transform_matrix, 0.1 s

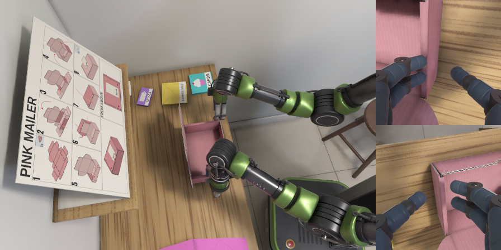R 594 -277 934, 5 26 -96, -23 94 24, 30, tips 0 -24 145, 12 23 146, -12 23 147. L 594 -6 910, 16 -21 -96, -21 95 -24, 30, tips 0 24 145, 12 -23 147, -12 -23 147. Base. Camera 603 267 1966, 9 -42 -90, -99 -10 -5
right matrix: -0.973 -0.226 0.046 0.594 -0.207 0.943 0.259 -0.277 -0.102 0.243 -0.965 0.934; gripper: 0.030; thumb: 0.000 -0.024 0.145; index: 0.012 0.023 0.146; middle: -0.012 0.023 0.147
left matrix: -0.963 -0.215 0.161 0.594 -0.246 0.947 -0.209 -0.006 -0.107 -0.241 -0.965 0.910; gripper: 0.030; thumb: 0.000 0.024 0.145; index: 0.012 -0.023 0.147; middle: -0.012 -0.023 0.147
base: 0.000 0.000 0.000

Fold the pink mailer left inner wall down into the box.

right matrix: -0.973 -0.226 0.047 0.594 -0.207 0.944 0.258 -0.277 -0.103 0.242 -0.965 0.934; index: 0.012 0.023 0.147; middle: -0.012 0.023 0.146
left matrix: -0.964 -0.212 0.161 0.593 -0.243 0.947 -0.211 -0.008 -0.108 -0.243 -0.964 0.899; index: 0.012 -0.022 0.147
